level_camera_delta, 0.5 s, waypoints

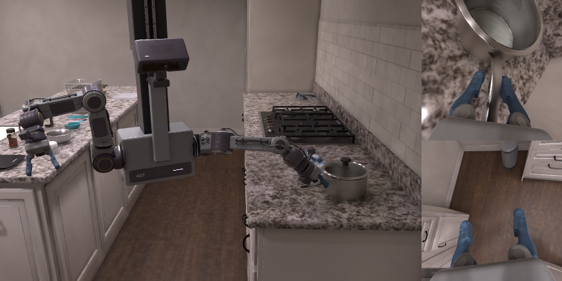R -560 471 1154, 31 79 -53, -92 11 -38, 72. L 413 627 1336, 68 70 21, 50 -25 -83, 24. Base. Camera 701, -1 32 95, 100 2 0

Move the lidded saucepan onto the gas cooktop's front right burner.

R500500500 L490502526525514512499 B500500500
